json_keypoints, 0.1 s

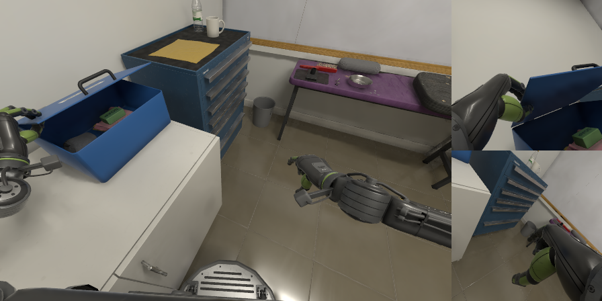R 400 -197 62, 28 8 -96, 94 16 29, 54, tips 15 -1 125, 15 94 125, 7 43 74, -10 41 66, -21 39 60. L 435 528 232, 90 26 -35, -25 -36 -90, 1, tips 15 -41 124, 23 -56 125, 6 -56 124, -10 -42 56, -22 -42 51. Base. Head 3 49. Camera 98 6 519, 66 3 -75, 5 -100 0
{"right": {"points": [366.8, -206.3, 177.1, 364.9, -202.9, 51.5, 435.1, -190.8, 72.8], "thumb": [15.1, -0.5, 124.5], "index": [14.8, 94.1, 125.5], "middle": [6.6, 43.4, 74.4], "ring": [-9.8, 40.7, 66.2], "little": [-21.2, 39.1, 59.5]}, "left": {"points": [326.9, 496.4, 274.7, 432.2, 524.4, 223.2, 437.2, 531.8, 241.8], "thumb": [15.3, -40.6, 123.6], "index": [23.5, -56.3, 124.9], "middle": [5.7, -56.0, 124.2], "ring": [-10.0, -42.5, 56.1], "little": [-21.8, -41.6, 51.2]}, "base": [0.0, 0.0, 0.000], "head": [0.049, 0.850]}

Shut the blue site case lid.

{"right": {"points": [367.1, -206.6, 176.9, 365.0, -203.2, 51.3, 435.3, -191.1, 72.6], "index": [14.8, 93.4, 125.4], "ring": [-9.9, 40.7, 66.3], "little": [-20.4, 39.0, 59.4]}, "left": {"points": [326.6, 493.7, 268.9, 431.7, 523.1, 218.1, 436.7, 529.9, 236.3], "thumb": [18.9, -50.4, 120.3], "index": [23.1, -54.4, 124.1], "middle": [6.3, -53.6, 123.2], "ring": [-10.1, -42.4, 56.2], "little": [-21.2, -40.8, 51.8]}, "head": [0.048, 0.850]}
